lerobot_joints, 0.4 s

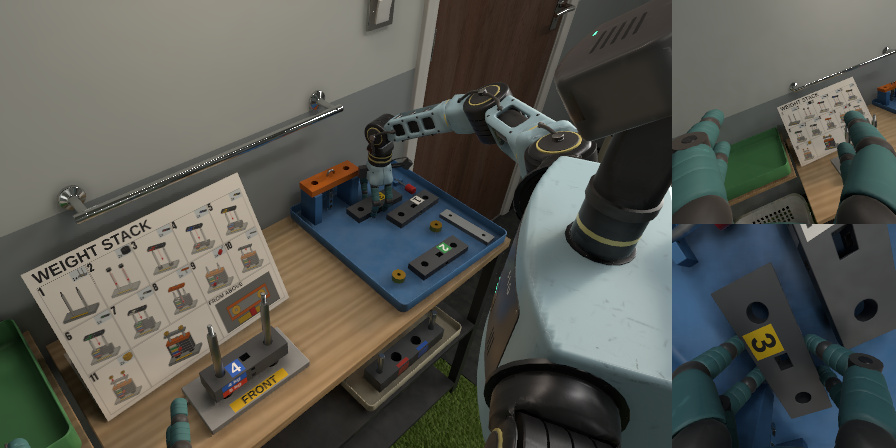R joints 68 68 -103 53 -75 58 35, 427 -590 20, 0 0 -100, -59 81 0, 51, tips 19 -42 131, 19 26 131, -19 42 131, -19 -25 131. L joints 4 20 45 129 -89 83 -142, 444 320 417, 77 -63 -7, -62 -72 -32, 112, tips 19 66 131, 19 -66 131, -19 -66 131, -19 66 131. Torso joints 682. Base. Camera 190 451 871, 24 -71 -66, -94 -34 3
{"right_j1.pos": 67.8, "right_j2.pos": 68.2, "right_j3.pos": -103.3, "right_j4.pos": 53.0, "right_j5.pos": -74.8, "right_j6.pos": 57.8, "right_j7.pos": 35.5, "right_grip.pos": 46, "right_thumb_x.pos": 18.6, "right_thumb_y.pos": -41.9, "right_thumb_z.pos": 130.7, "right_index_x.pos": 18.6, "right_index_y.pos": 25.7, "right_index_z.pos": 130.5, "right_middle_x.pos": -18.6, "right_middle_y.pos": 42.2, "right_middle_z.pos": 131.2, "right_ring_x.pos": -18.6, "right_ring_y.pos": -25.4, "right_ring_z.pos": 130.8, "left_j1.pos": 4.1, "left_j2.pos": 19.7, "left_j3.pos": 45.2, "left_j4.pos": 128.9, "left_j5.pos": -89.0, "left_j6.pos": 82.7, "left_j7.pos": -142.2, "left_grip.pos": 100, "left_thumb_x.pos": 18.5, "left_thumb_y.pos": 66.1, "left_thumb_z.pos": 131.0, "left_index_x.pos": 18.6, "left_index_y.pos": -66.1, "left_index_z.pos": 131.0, "left_middle_x.pos": -18.6, "left_middle_y.pos": -66.1, "left_middle_z.pos": 131.0, "left_ring_x.pos": -18.6, "left_ring_y.pos": 66.2, "left_ring_z.pos": 131.0, "t1.pos": 681.7, "forward.pos": 0.0, "left.pos": 0.0, "turn_left.pos": 0.0}

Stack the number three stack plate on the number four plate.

{"right_j1.pos": 73.7, "right_j2.pos": 73.8, "right_j3.pos": -102.5, "right_j4.pos": 60.8, "right_j5.pos": -79.7, "right_j6.pos": 63.0, "right_j7.pos": 39.2, "right_grip.pos": 31, "right_thumb_x.pos": 18.4, "right_thumb_y.pos": -15.8, "right_thumb_z.pos": 126.6, "right_index_x.pos": 18.6, "right_index_y.pos": -14.0, "right_index_z.pos": 110.7, "right_middle_x.pos": -18.6, "right_middle_y.pos": -0.5, "right_middle_z.pos": 119.9, "right_ring_x.pos": -18.6, "right_ring_y.pos": 13.6, "right_ring_z.pos": 110.8, "left_j1.pos": 4.0, "left_j2.pos": 19.6, "left_j3.pos": 45.6, "left_j4.pos": 128.9, "left_j5.pos": -88.7, "left_j6.pos": 82.9, "left_j7.pos": -142.4, "left_grip.pos": 100, "left_thumb_x.pos": 18.5, "left_thumb_y.pos": 66.1, "left_thumb_z.pos": 131.0, "left_index_x.pos": 18.6, "left_index_y.pos": -66.2, "left_index_z.pos": 131.0, "left_middle_x.pos": -18.6, "left_middle_y.pos": -66.2, "left_middle_z.pos": 131.0, "left_ring_x.pos": -18.6, "left_ring_y.pos": 66.2, "left_ring_z.pos": 131.0, "t1.pos": 682.0, "forward.pos": 0.0, "left.pos": 0.2, "turn_left.pos": 0.0}
